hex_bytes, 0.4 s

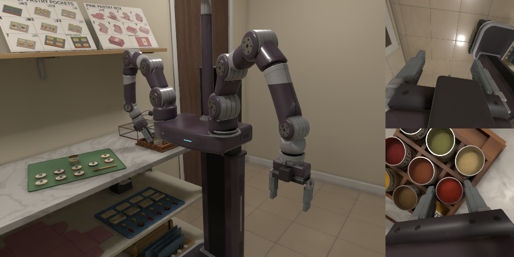R -272 492 1547, 44 90 2, 5 0 -100, 55. L 271 444 737, 0 100 0, -71 0 71, 94. Base. Camera 542, -1 27 96, 100 4 0

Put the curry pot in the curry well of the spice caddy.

81185D67F85280174E6A3800800800800800800000800800800
